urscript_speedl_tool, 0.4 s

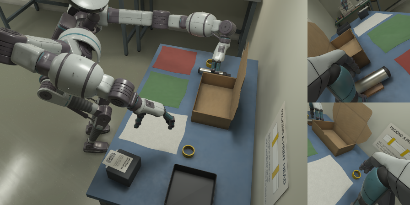R -6 894 695, 0 100 0, 100 0 6, 119, tips 21 -14 152, 30 130 154, 6 130 155. L 369 1039 1229, 0 100 0, 28 0 96, 65, tips 21 -15 153, 30 -100 155, 6 -101 154. Base. Camera 1939, 0 74 68, 100 0 0

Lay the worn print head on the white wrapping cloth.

speedl(in_tool([0.000, 0.000, 0.000, 0.00, 0.00, 0.00]), a=5) # right
rq_move(0) # right
set_thumb([0.000, 0.000, 0.000]) # right
set_index([0.000, 0.000, 0.000]) # right
set_middle([0.000, 0.000, 0.000]) # right
speedl(in_tool([-0.001, 0.000, 0.027, 0.00, 0.00, 0.00]), a=5) # left
rq_move(117) # left
set_thumb([0.000, 0.000, 0.000]) # left
set_index([0.000, 0.000, 0.000]) # left
set_middle([0.000, 0.000, 0.000]) # left
set_base([0.000, 0.000, 0.000])
